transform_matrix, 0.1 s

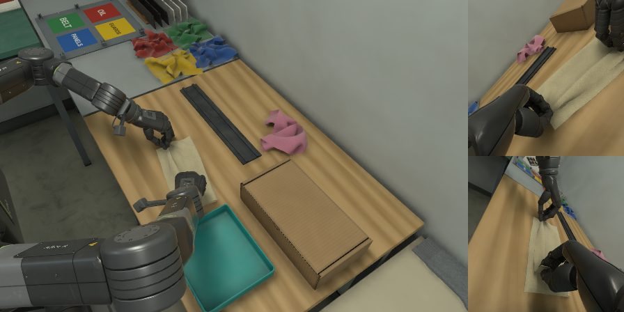R 455 -109 20, 8 15 -98, 46 87 17, 0, tips 16 49 121, 24 56 126, 4 54 125, -13 51 122, -28 53 110. L 484 108 20, 3 -1 -100, -94 34 -3, 0, tips 15 -49 120, 22 -55 125, 4 -52 123, -12 -53 121, -28 -55 109. Base. Camera 261 -646 841, 36 55 -76, 84 -54 0
right matrix: -0.883 0.463 0.081 0.455 0.470 0.869 0.154 -0.109 0.001 0.174 -0.985 0.020; gripper: 0.000; thumb: 0.016 0.049 0.121; index: 0.024 0.056 0.126; middle: 0.004 0.054 0.125; ring: -0.013 0.051 0.122; little: -0.028 0.053 0.110
left matrix: -0.341 -0.940 0.029 0.484 -0.940 0.341 -0.015 0.108 0.004 -0.033 -0.999 0.020; gripper: 0.000; thumb: 0.015 -0.049 0.120; index: 0.022 -0.055 0.125; middle: 0.004 -0.052 0.123; ring: -0.012 -0.053 0.121; little: -0.028 -0.055 0.109
base: 0.000 0.000 0.000

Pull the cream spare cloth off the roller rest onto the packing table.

right matrix: -0.883 0.463 0.082 0.453 0.470 0.869 0.154 -0.111 0.000 0.174 -0.985 0.020; gripper: 0.007; thumb: 0.015 0.032 0.124; index: 0.022 0.060 0.125; middle: 0.004 0.060 0.125; ring: -0.013 0.058 0.122; little: -0.028 0.060 0.110
left matrix: -0.341 -0.940 0.029 0.482 -0.940 0.340 -0.014 0.109 0.004 -0.032 -0.999 0.019; gripper: 0.009; thumb: 0.015 -0.032 0.125; index: 0.021 -0.060 0.126; middle: 0.004 -0.061 0.125; ring: -0.012 -0.060 0.121; little: -0.027 -0.062 0.109
